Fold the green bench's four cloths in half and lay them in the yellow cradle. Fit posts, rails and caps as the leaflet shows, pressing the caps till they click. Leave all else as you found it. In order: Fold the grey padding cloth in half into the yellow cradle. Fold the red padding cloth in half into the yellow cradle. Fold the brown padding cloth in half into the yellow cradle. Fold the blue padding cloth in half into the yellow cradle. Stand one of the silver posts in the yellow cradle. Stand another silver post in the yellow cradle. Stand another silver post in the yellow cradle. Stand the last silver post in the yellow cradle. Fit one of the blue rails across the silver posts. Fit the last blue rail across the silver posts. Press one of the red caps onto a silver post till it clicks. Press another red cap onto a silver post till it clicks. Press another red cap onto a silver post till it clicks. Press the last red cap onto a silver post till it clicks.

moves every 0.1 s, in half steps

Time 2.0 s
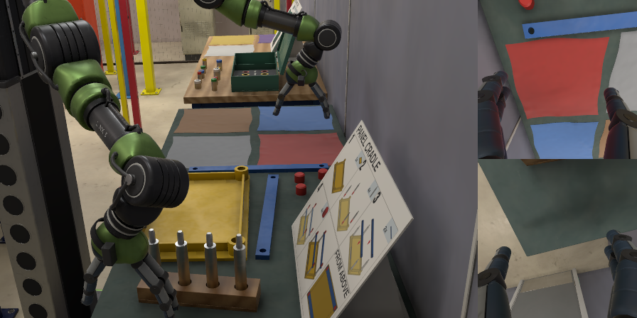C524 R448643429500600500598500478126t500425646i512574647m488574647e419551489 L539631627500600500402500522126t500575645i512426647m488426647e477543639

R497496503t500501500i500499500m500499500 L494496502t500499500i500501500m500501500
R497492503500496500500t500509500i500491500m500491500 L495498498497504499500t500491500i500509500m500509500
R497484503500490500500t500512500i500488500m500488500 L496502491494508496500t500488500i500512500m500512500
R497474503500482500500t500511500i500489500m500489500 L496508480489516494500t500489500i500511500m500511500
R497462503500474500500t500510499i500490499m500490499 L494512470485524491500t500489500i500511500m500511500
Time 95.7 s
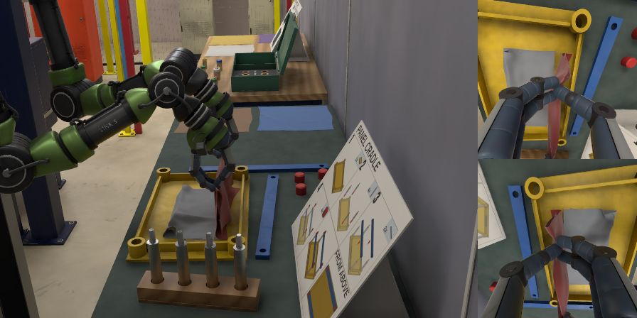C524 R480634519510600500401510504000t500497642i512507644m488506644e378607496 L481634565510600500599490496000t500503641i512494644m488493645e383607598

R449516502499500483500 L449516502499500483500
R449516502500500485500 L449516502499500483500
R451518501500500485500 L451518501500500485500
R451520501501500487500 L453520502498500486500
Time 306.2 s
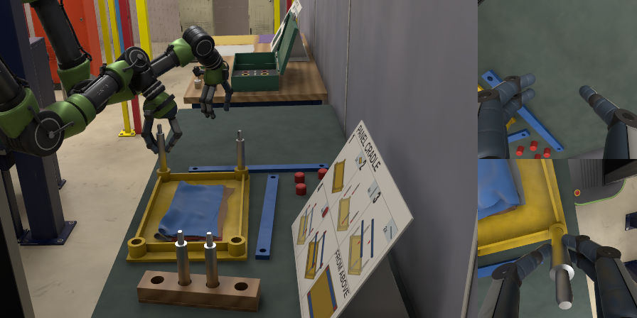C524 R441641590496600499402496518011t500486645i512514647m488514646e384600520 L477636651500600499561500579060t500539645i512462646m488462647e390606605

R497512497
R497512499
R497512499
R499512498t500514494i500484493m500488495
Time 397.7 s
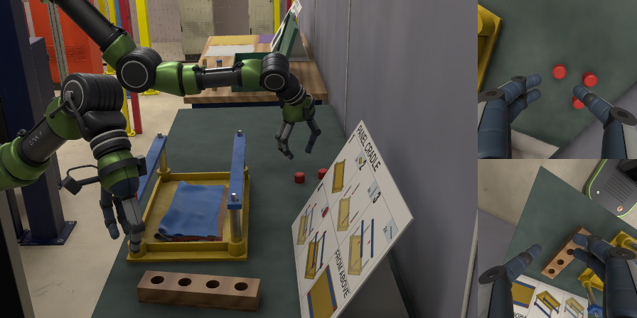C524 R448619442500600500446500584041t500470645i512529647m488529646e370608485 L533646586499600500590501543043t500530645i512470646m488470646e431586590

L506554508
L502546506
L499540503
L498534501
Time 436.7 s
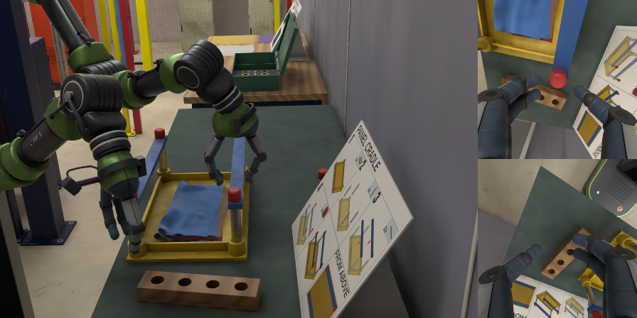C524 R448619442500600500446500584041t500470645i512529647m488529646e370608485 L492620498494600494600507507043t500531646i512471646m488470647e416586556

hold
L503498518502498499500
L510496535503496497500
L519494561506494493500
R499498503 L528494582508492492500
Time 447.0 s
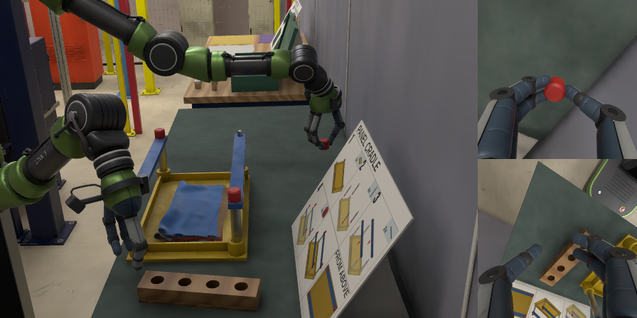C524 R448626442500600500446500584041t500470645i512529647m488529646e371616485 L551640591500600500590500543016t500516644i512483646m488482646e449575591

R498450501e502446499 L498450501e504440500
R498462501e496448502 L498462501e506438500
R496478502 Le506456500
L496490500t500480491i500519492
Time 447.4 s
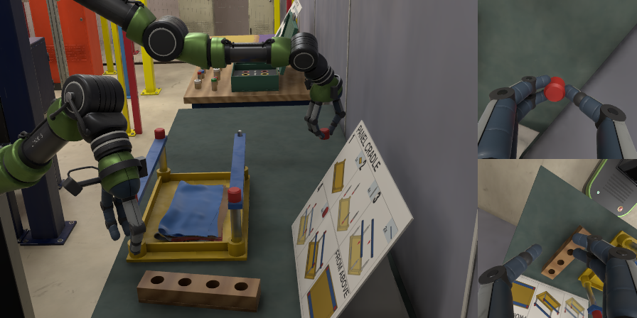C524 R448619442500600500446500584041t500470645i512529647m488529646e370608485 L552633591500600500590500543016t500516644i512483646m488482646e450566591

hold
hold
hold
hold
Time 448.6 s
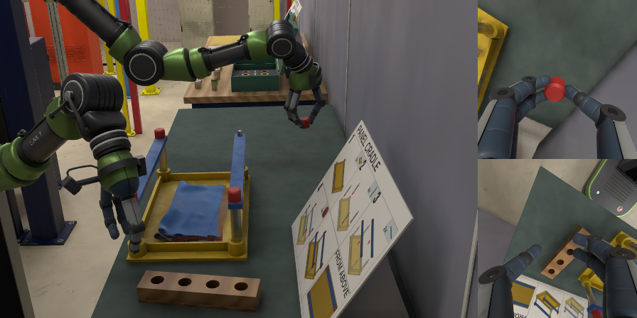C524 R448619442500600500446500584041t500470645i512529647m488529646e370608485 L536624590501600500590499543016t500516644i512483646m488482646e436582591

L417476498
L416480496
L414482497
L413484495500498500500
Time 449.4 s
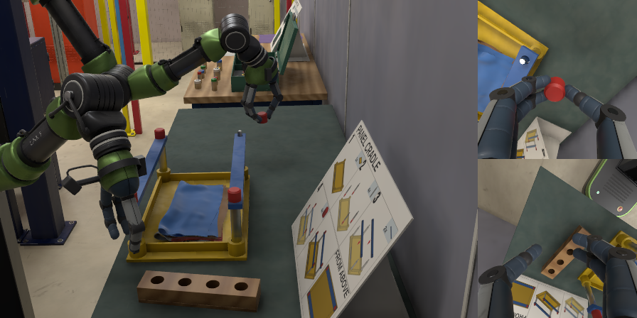C524 R448619442500600500446500584041t500470645i512529647m488529646e370608485 L508620589501600500589499545016t500516644i512483646m488482646e414598592

L420508497499498503500
L426510499
L439512500500498500500t500481492i500519491
L454510500500498500500
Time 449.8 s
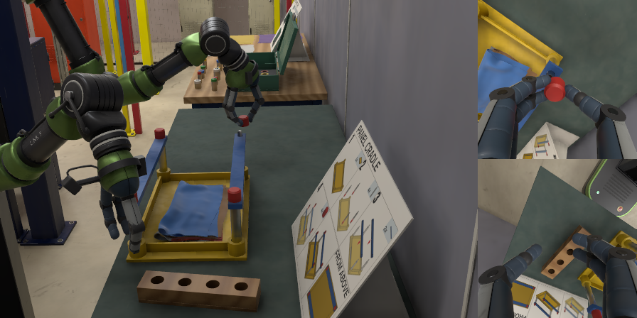C524 R448619442500600500446500584041t500470645i512529647m488529646e370608485 L497622589501600500589499546016t500516644i512483646m488483646e404602593

L472506501
hold
hold
hold
L498500501
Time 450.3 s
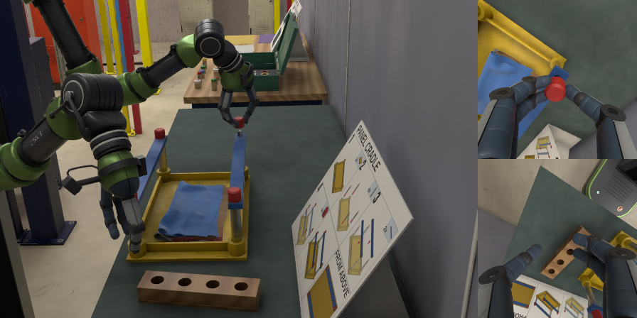C524 R448619442500600500446500584041t500470645i512529647m488529646e370608485 L494622589500600500589500546016t500516644i512484645m488483646e401603593

L498502501496500502500
L498506501494500502500
L501508502493500505500
L501510502493500505500
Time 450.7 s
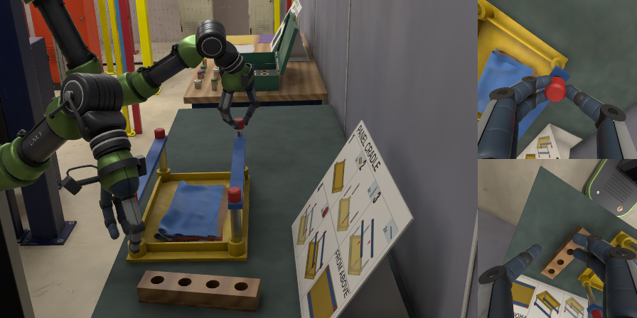C524 R448619442500600500446500584041t500470645i512529647m488529646e370608485 L494624589498600497589503546016t500516644i512484645m488483646e401603593

L501506502493500503500
L498506501494500502500
hold
L498504501
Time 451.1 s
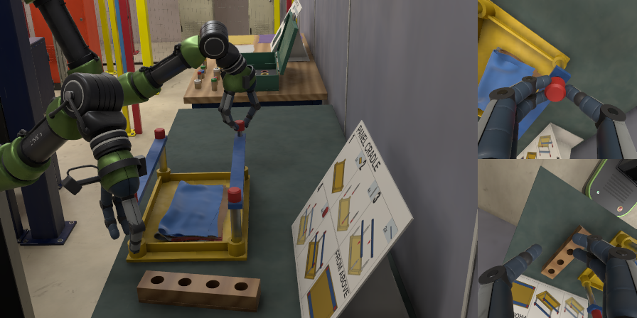C524 R448619442500600500446500584041t500470645i512529647m488529646e370608485 L494625589497600494589506546016t500516644i512484645m488483646e402603594

L498504501
L498506501
L498508501
L498508501
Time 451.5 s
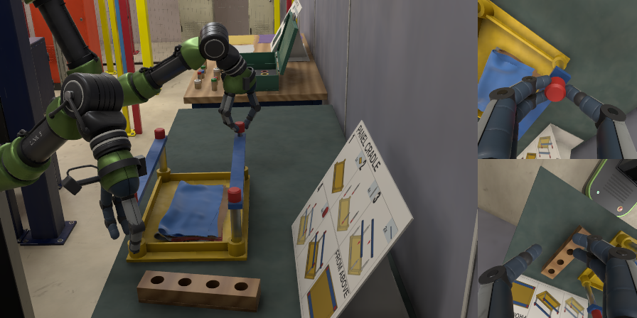C524 R448619442500600500446500584041t500470645i512529647m488529646e370608485 L495626589497600494589505546016t500516644i512484645m488483646e402603594

L498508501
L498508501
L498508501
L498508501
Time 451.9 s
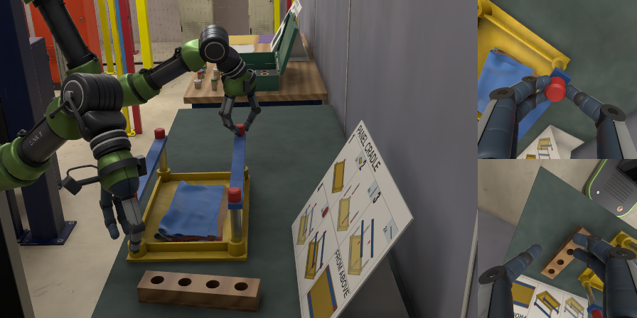C524 R448619442500600500446500584041t500470645i512529647m488529646e370608485 L495627589497600494589506546016t500516644i512484645m488483646e401603594

L498508501
L498508501
L496508502
L496506502
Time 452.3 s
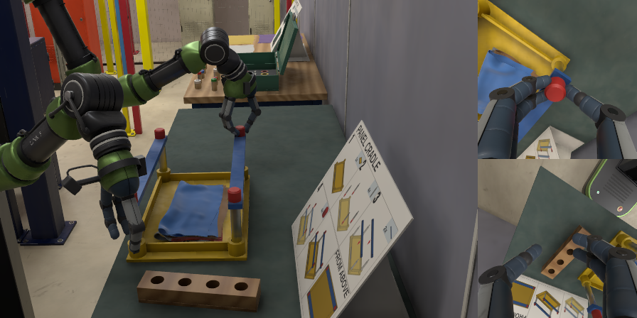C524 R448619442500600500446500584041t500470645i512529647m488529646e370608485 L495629589497600494589505546016t500516644i512484645m488483646e401603594

hold
L498506501
hold
L498500501
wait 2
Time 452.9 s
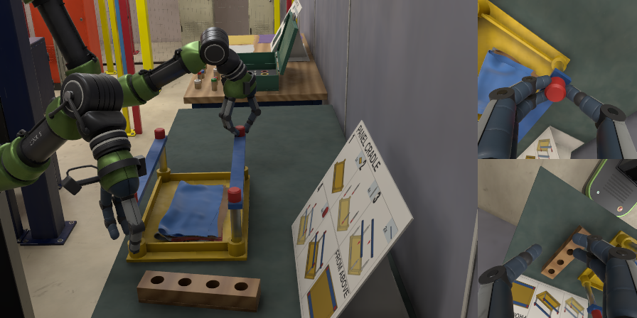C524 R448619442500600500446500584041t500470645i512529647m488529646e370608485 L495629589497600494589505546016t500516644i512484645m488483646e401603594

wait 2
Lm500520491
hold
L498506501
L498510501
L496514502
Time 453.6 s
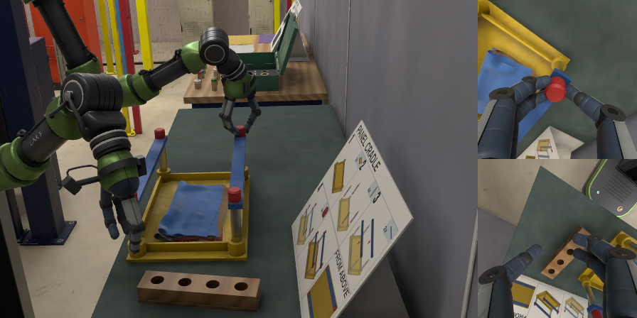C524 R448619442501600500446500584041t500470645i512529647m488529646e370608485 L495629589497600494589505546016t500516644i512484645m488483645e401603594

L496514502
L496516502
hold
L498516501
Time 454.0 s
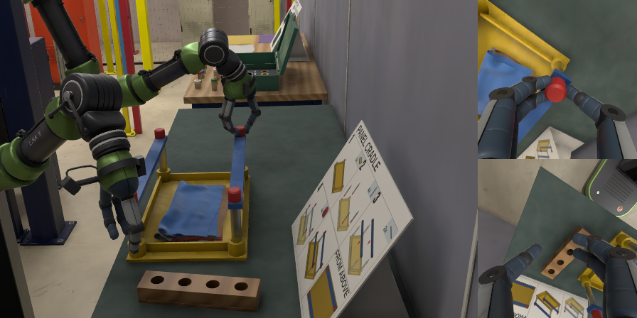C524 R448619442501600500446500584041t500470645i512529647m488529646e370608485 L495629589497600495589505546015t500516644i512484645m488484645e401603594

hold
hold
Lt500477490i500516495m500518494
hold
hold
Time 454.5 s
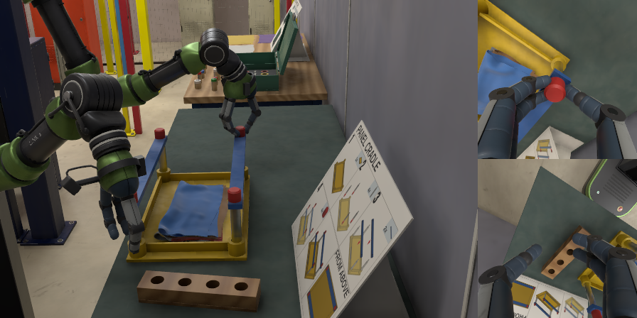C524 R448619442501600500446500584041t500470645i512529647m488529646e370608485 L495629589497600495589505546015t500516644i512483645m488483646e401603594

L498500501500500500500
L496500502
L496496502500500500500
L496492500
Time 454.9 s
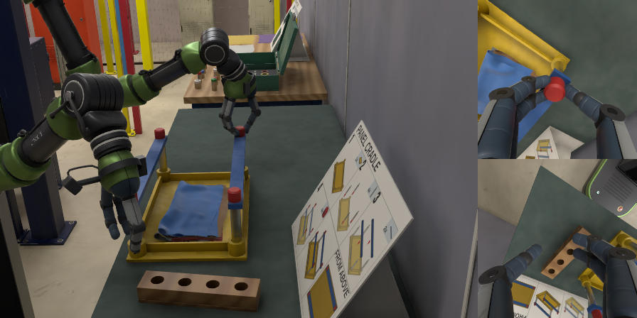C524 R448619442500600500446500584041t500470645i512529647m488529646e370608485 L495629589497600494589505546016t500515644i512483646m488482646e401603594

L496492500
hold
hold
L498494501t500479490i500518493m500520492
hold
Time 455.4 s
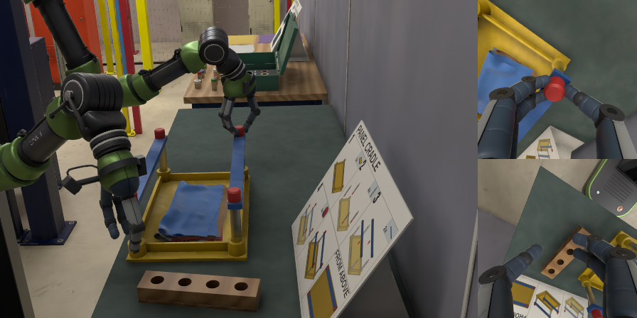C524 R448619442500600500446500584041t500470645i512529647m488529646e370608485 L494628589497600495589505546016t500515644i512483646m488482647e401603594

hold
L498500501
L498504501
hold
Lt500484493i500514495m500515494
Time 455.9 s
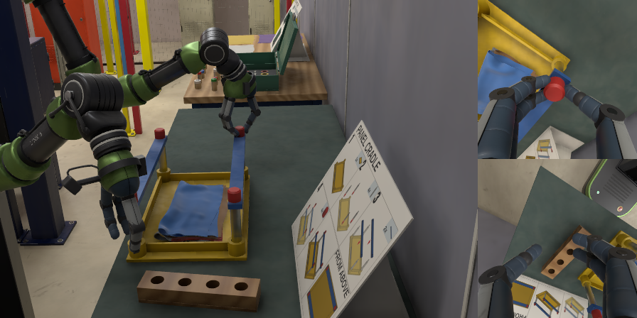C524 R448619442500600500446500584041t500470645i512529647m488529646e370608485 L495629589497600495589505546016t500515644i512483646m488482647e400603594

Lt500494498i500505499m500505499
Lt500501500i500499500m500499500
Lt500502500i500498500m500498500
Lt500503500i500497500m500497500
Lt500503500i500496500m500496500
Lt500506500i500495500m500495500
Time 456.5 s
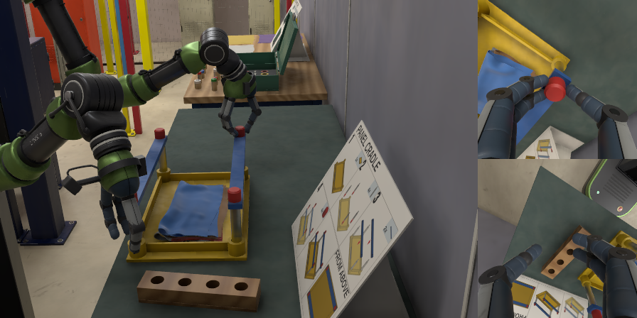C524 R448619442500600500446500584041t500470645i512529647m488529646e370608485 L495629589497600495589505546024t500520644i512479646m488479647e400603594

Lt500505501m500497500
Lt500504501i500498500
L498500501
Lt500505500i500496500m500496499
Lt500506500i500494500m500494500
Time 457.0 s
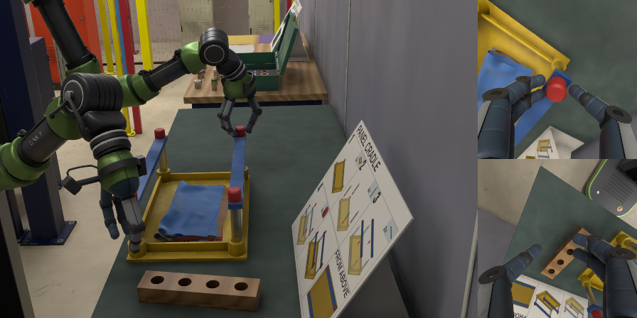C524 R448619442500600500446500584041t500470645i512529647m488529646e370608485 L495629589497600495589505546033t500526645i512475646m488475647e400603594

Lm500495500
Lt500503500
L498496501
L498482501
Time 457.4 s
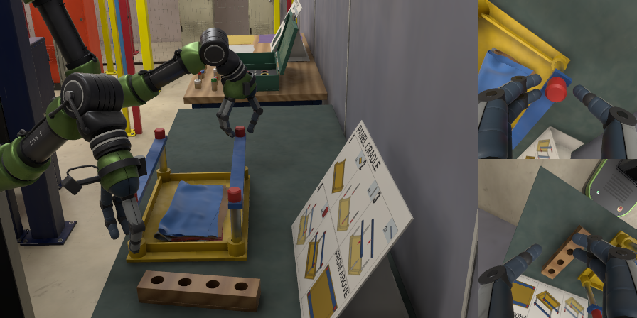C524 R448619442500600500446500584041t500470645i512529647m488529646e370608485 L495629589497600495589505546043t500531645i512470646m488471647e400603594

L498468501
L498452501
L498448501
L497460499
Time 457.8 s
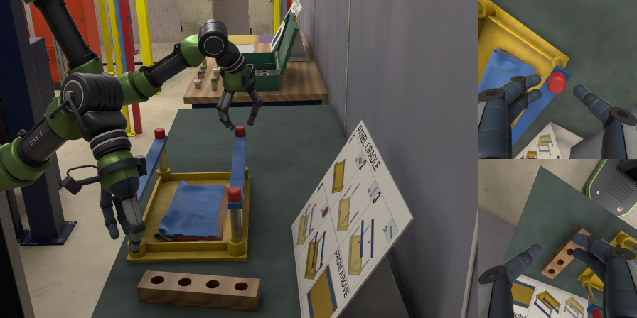C524 R448619442500600500446500584041t500470645i512529647m488529646e370608485 L495623589497600495589505546044t500531645i512470646m488470647e403603594

L498478501
hold
hold
hold
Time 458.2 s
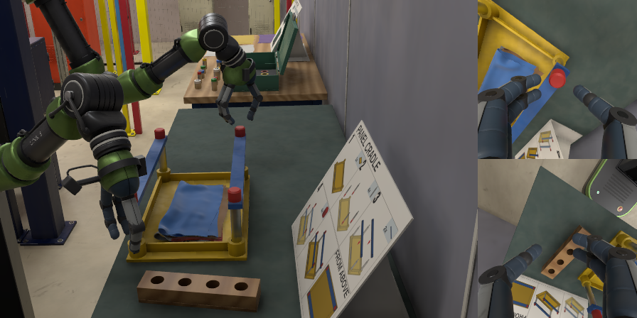C524 R448619442500600500446500584041t500470645i512529647m488529646e370608485 L495620589497600495589505546044t500531645i512470646m488470647e404602594

Rt500496500i500504500m500504500 L495494509500498500500t500504500i500496500m500495500
R498496501t500487500i500513500m500513500 L494490516502496499500t500513500i500488500m500487500
R497494499t500480500i500521500m500521500 L490482528504492498500t500521500i500480500m500479500
R497492499t500475500i500526500m500526500 L486478539506490498500t500525500i500475500m500475500
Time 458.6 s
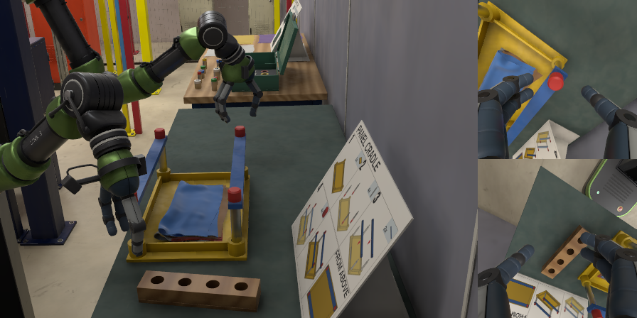C524 R448619442500600500446500584071t500455646i512544647m488544647e370608485 L494618592498600496587504549074t500546646i512456647m488455647e404602594

R497492499t500476500i500525500m500524500 L483474548507488497500t500523500i500477500m500477500
R497492499m500516500 L482474555507488497500i500484500
R497492499i500508499 L480476561506488498500
R497492497 L480480561504488498500
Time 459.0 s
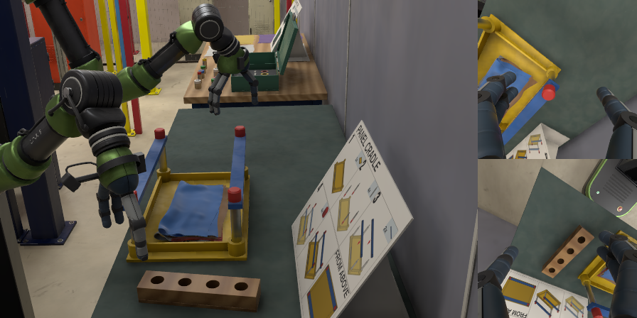C524 R448617441501600500446500584111t500436646i512564647m488563647e371608485 L491614601500600499584501555111t500565646i512436647m488437647e403603596

R497492497 L478486561502488499500
R497492497 L478492561502488499500
R497492497 L476494562500488500500
R497492497 L476494560500488500500
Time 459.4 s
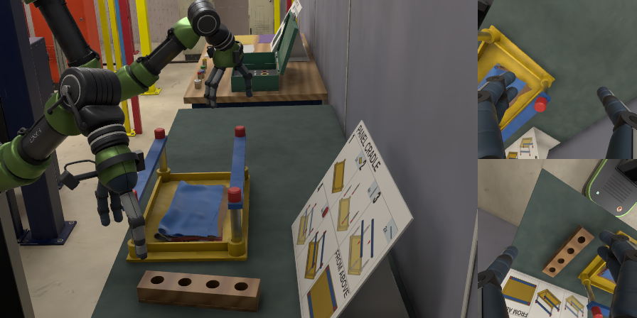C524 R448616441500600500446500584111t500435646i512564647m488564647e372608485 L488613612500600499580500560112t500565646i512436647m488437647e401603598

R497492497 L476494560500488500500
R497492497 L474496561501488502500
R496492495 L474496563501488502500
R496492495 L472496562500488500500
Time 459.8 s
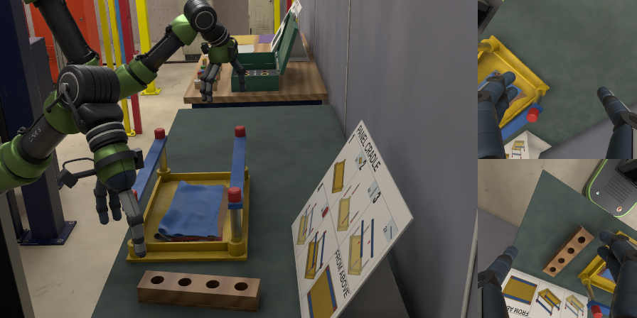C524 R447615440500600500446500584111t500435646i512564647m488564647e372608484 L484612622499600499575501566112t500565646i512436647m488437647e399604601

R498492494500502500500 L472496562502488499500
R498492494 L472496562502490499500
R498492494 L470496563502490499500
R496494495 L470498563500490500500
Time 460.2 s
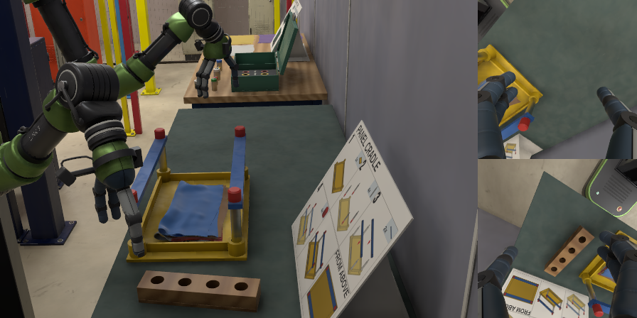C524 R447614439500600500447500585111t500435646i512564647m488564647e373608484 L480612632500600500571500570112t500565646i512436647m488437647e398604604

R496494495 L467498562500490500500
R496494495 L469498561500490500500
R496494495 L470498558500490500500
R496494495 L472498553500492500500
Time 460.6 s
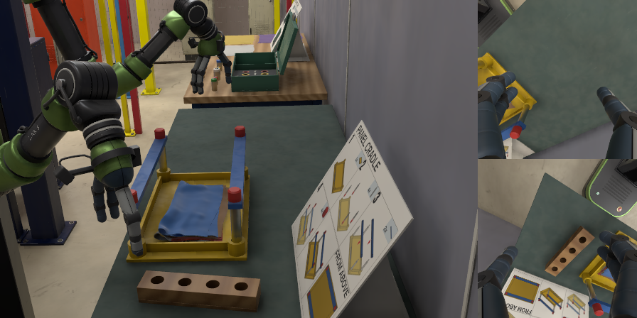C524 R447613438500600500447500585111t500435646i512564647m488564647e374608483 L475612641500600499567501574112t500565646i512436647m488437647e396604606

R496496495 L475498543500494500500
L482498534503496501500
R497498497 L487498521
hold
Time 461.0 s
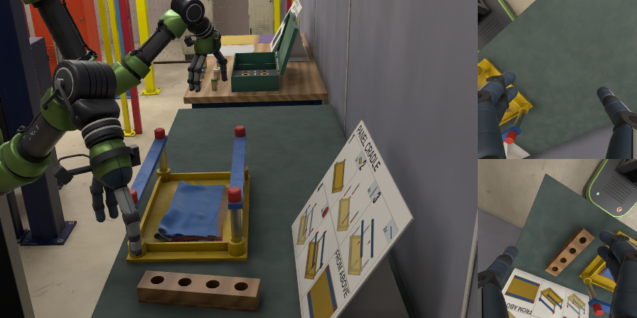C524 R447613438500600500447500584111t500435646i512564647m488564647e374608483 L472612648500600500565500576112t500565646i512436647m488437647e395605607

L496498502500498500500
hold
hold
hold
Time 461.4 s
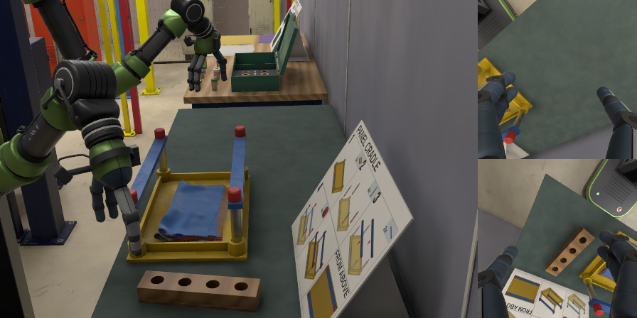C524 R447613438500600500447500585111t500435646i512564647m488564647e374608483 L472612648500600500565500576112t500565646i512436647m488437647e395605608

hold
hold
hold
hold
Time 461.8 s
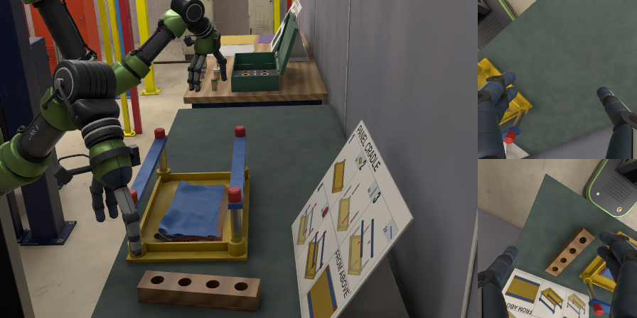C524 R447613438500600500447500585111t500435646i512564647m488564647e374608483 L472612648500600500565500576112t500565646i512436647m488437647e395605608

hold
hold
hold
hold
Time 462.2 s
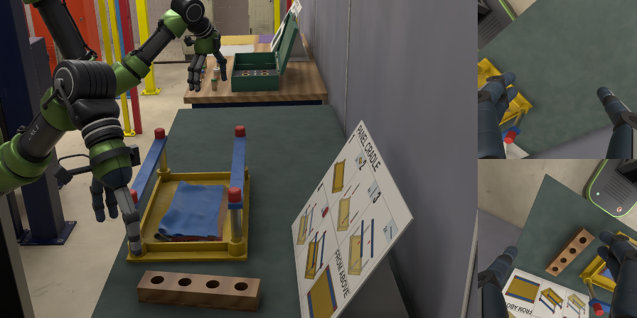C524 R447613438500600500447500585111t500435646i512564647m488564647e374608483 L472612648500600500565500576112t500565646i512436647m488437647e395605608

done
